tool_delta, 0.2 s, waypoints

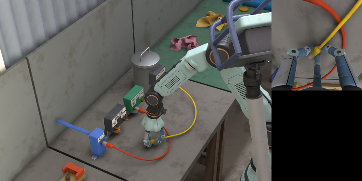R 5 1323 1403, -9 100 -3, 44 1 -90, 19, tips 0 -18 146, 15 10 146, -14 11 146. Base. Camera 1347, -3 60 80, 100 5 0

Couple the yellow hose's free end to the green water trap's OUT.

R506495472501499511485t500523488i475483482m525483482 B500500500
